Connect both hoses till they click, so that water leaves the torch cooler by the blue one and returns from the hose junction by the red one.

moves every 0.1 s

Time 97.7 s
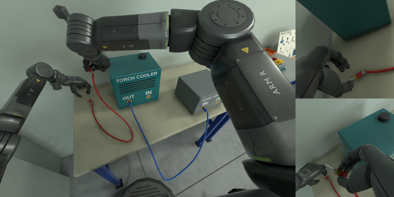C547 R437565355437577512546524586010t515533624i523558625m507558624r490543556l478542551e534520314 L404617370498600503429500430027t515475624i524432625m506432625r490460566l479461559e388581278 E491546

hold
hold
L503505498t500499500i500501500m500501500
L506513498t500493499i500503499m500503499r500500499
Rt503520493i499493498 L510521498t500498500i500501500m500502500r500499500
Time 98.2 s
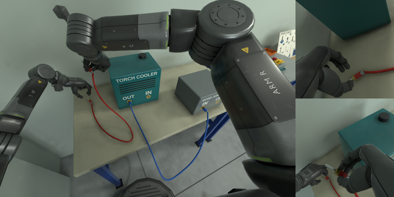C547 R437565355437577512546524586010t515533624i523558625m507558624r490543556l478542551e534520314 L405620370498600503429500429024t515473624i524434625m506433625r490460566l479461559e389583278 E491546

L511525499500501500500t500493498i500503499m500503499r500500499
L509526498t500502500i500499500m500500501r500500501
L505522499
L502517499
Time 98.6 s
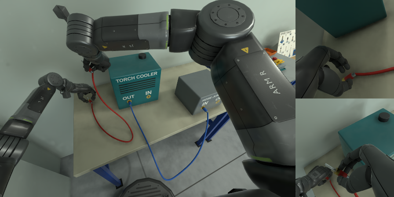C547 R437565355437577512546524586010t516533624i524558625m507558624r490543556l478542551e534520314 L408631370498600502428500430022t515471624i524434625m506434626r490460566l479461559e391587277 E491546

L501511499t500502501
L501505498
hold
hold
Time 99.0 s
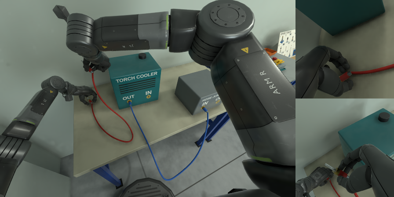C547 R437565355437577512546524586010t516533624i524558625m507558624r490543556l478542551e534520314 L408634370498600502428500430024t515473625i524434625m506434626r490460566l479461559e392588277 E491546

L501499499
Lt500496500i500501501m500504500
Lt500494500i500503501m500506500
Li500504500m500506499
Lt500494500i500506500m500506500
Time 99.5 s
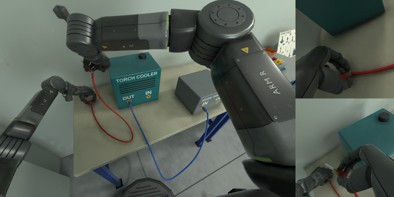C547 R437565355437577512546524586010t516533624i524558625m507558624r490543556l478542551e534520314 L408634370498600502428500430015t515468625i524437626m506440626r490460566l479461559e392588277 E491546

Lt500495500i500506500m500506500
Lt500500499i500506500m500500499
Lt500500499i500506500
Li500506500
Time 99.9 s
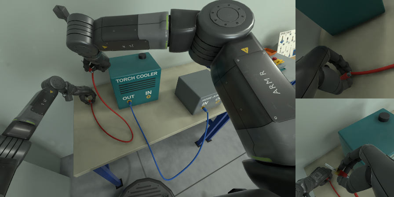C547 R437565355437577512546524586010t516533624i524558625m507558624r490543556l478542551e534520314 L408634370498600502428500430012t515469625i524443626m506440625r490460566l479461559e392588277 E491546

Li500507500
L501499499t501491498i499504498m500503499r500500499
Lt502482494i498506496m499507497r500500497l501499498
Lt503476491i497509495m499509496
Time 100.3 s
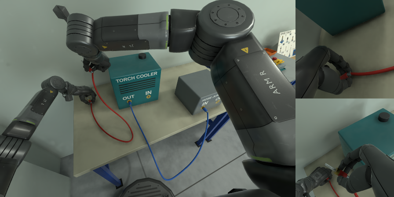C547 R437565355437577512546524586010t516533624i524558625m507558624r490543556l478542551e534520314 L408634370498600502428500430008t515466624i524445626m506441624r490460564l479461558e392588277 E491546

L501498499t502478492i497511495m499510496r500500497l501500497
L501494499r500500497l500500497
L501489499r500500497
L501482500r500500497l500500498
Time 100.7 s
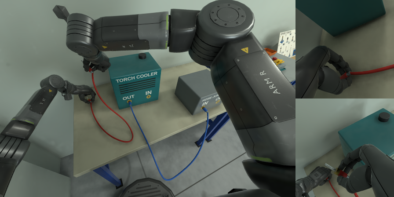C547 R437565355437577512546524586010t516533624i524558625m507558624r490543556l478542551e534520314 L408632370498600502428500430008t515466624i523444625m506441625r491460561l479460555e391588277 E491546

L501479499r500500497l500499498
L502485499
L502493499r500499498l500499498
hold
hold
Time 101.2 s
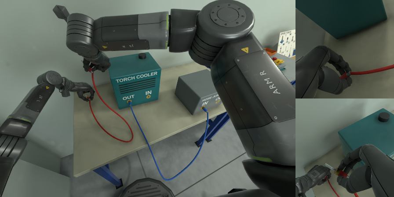C547 R437565355437577512546524586010t516533624i524558625m507558624r490543556l478542551e534520314 L408627370498600502428500430008t515466624i523444626m505441625r491459558l479459552e390586277 E491546

Lr499499499l500499499
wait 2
Lr500499499
hold
R502496499500500501500 L501496499501500501500
R505486499499500503500 L501484498503501504500
R511475498497501506500 L501469497507501507500
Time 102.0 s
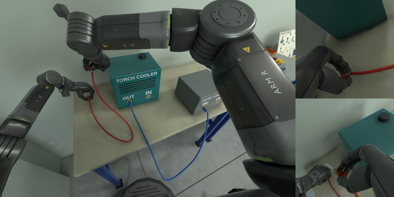C547 R438563355436576512545525585010t516533624i524558625m507558624r490543556l478542551e535519314 L408625369496600504428500430008t515466624i523444625m505442625r490458556l478458551e389585276 E491546

R523466497495502511500 L502452494512502511500
R535464495493503515500 L502444490515502514500
R544467495492503516500 L501440486516503515500
R548471495492503515500 L499442482516503516500
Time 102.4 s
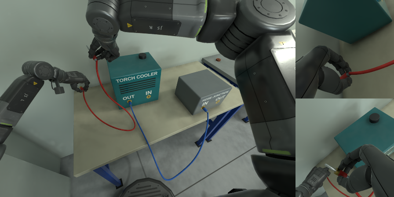C547 R450549354423563509542541581010t516533624i524558625m507558624r490543556l478542551e553517315 L407604367478594524426500433008t515466624i523444626m505442625r490458556l478458551e381581270 E491546

R550475494492503514500 L497443477515504515500
R550478493492503514500 L496445473514504514500
R551479493492503514500 L495447471512504512500
R551480493492503513500e555511485 L496448469510504510500
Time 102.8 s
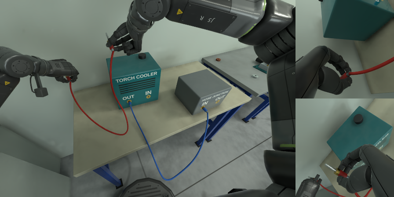C547 R467540352413549507537556574010t516533624i524558625m507558624r490543556l478542551e577520312 L405583359463582543423498436008t515466624i523444626m505442625r490458556l478458551e372574261 E491546

R552480492492504513500 L496447469509504509500
R552479492492504513500 L497447469508504508500
R551479492492504514500 L497447470507504507500
R551478492492504514500 L496446470506504506500
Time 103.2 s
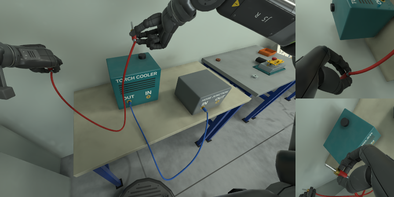C547 R490530348405529508527572564010t516533624i524558625m507558624r490543556l478542551e598526304 L402558345455569557419497441008t515466624i523444626m505442624r490458556l478458551e367566254 E491546

R549477492491505514500 L496447471505504505500
R548476491491505514500 L497446471505503505500
R547475491491506514500e531510470 L497446472504503504500
R548475491491506515500 L496445472504504504500
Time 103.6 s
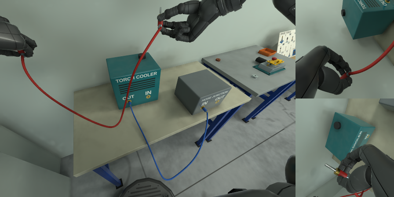C547 R511519345402510514516584552010t516533624i524558625m507558624r490543556l478542551e613532292 L401535334454561564417495445008t515466624i523444626m505442624r490458556l478458551e365557253 E491546

R546475491491506515500 L496445474504504503500
R544475491491507515500 L497445476504503503500
R538477492491506514500 L497450479502502502500
R533480494492505512500 L497457483501502501500
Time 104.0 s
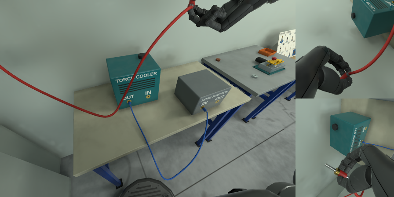C546 R529509342403491524502592540010t516533624i524558625m507558624r490543556l478542551e622537281 L399513324455556569414495449008t516466624i523444626m505442624r490458556l478458551e366547257 E491546

R525485496495504509500 L498467488
R517490497497503505500 L498478492
R508495499 L499489496
R502498500499500501500
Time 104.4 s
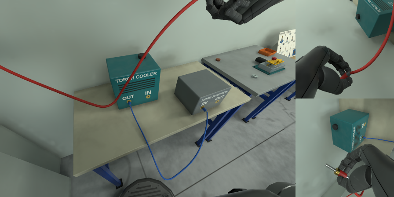C546 R537504341406484529495593535010t516533624i524558625m507558624r490543556l478542551e624538277 L398503320456556570414495450008t516466624i523444626m505442624r490458556l478458551e368540260 E491546

R499499500
hold
hold
hold
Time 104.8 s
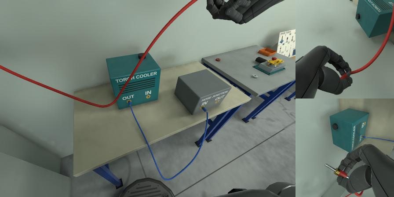C546 R537504341406484529495594535010t516533624i524558625m507558624r490543556l478542551e625539276 L398503320455556570414495449008t516466624i523444626m505442624r490458556l478458551e368540260 E491546

R501500500 L499499500
L498500500
hold
hold
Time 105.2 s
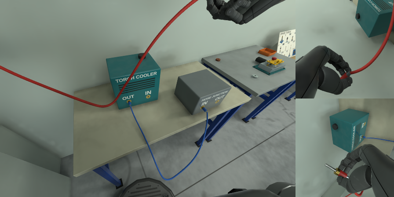C546 R537504341406484529495594535010t516533624i524558625m507558624r490543556l478542551e625539276 L398503320455556570414495449008t516466624i523444626m505442624r490458556l478458551e368540260 E491546

L500499500
R500499500
hold
hold
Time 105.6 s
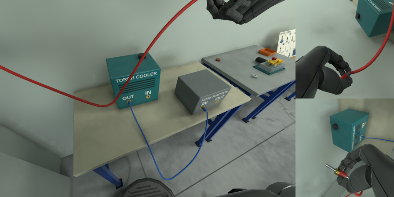C546 R537504341406484529495594535010t516533624i524558625m507558624r490543556l478542551e625539276 L398503320455556570414495449008t516466624i523444626m505442624r490458556l478458551e368540260 E491546

hold
hold
hold
hold
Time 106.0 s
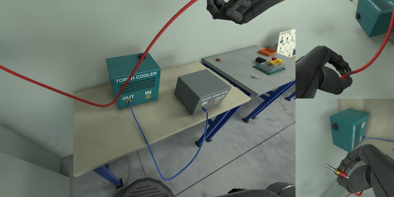C546 R537504341406484529495594535010t516533624i524558625m507558624r490543556l478542551e625539276 L398503320455556570414495449008t516466624i523444626m505442624r490458556l478458551e368540260 E491546

hold
hold
hold
hold
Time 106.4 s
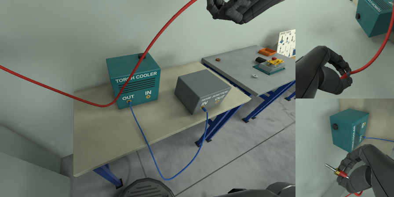C546 R537504341406484529495594535010t516533624i524558625m507558624r490543556l478542551e625539276 L398503320455556570414495449008t516466624i523444626m505442624r490458556l478458551e368540260 E491546

hold
hold
hold
hold
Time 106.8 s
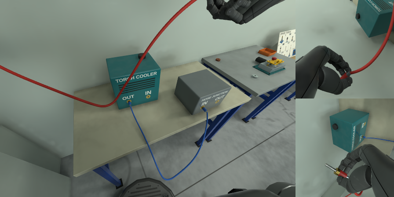C546 R537504341406484529495594535010t516533624i524558625m507558624r490543556l478542551e625539276 L398503320455556570414495449008t516466624i523444626m505442624r490458556l478458551e368540260 E491546

hold
hold
hold
hold
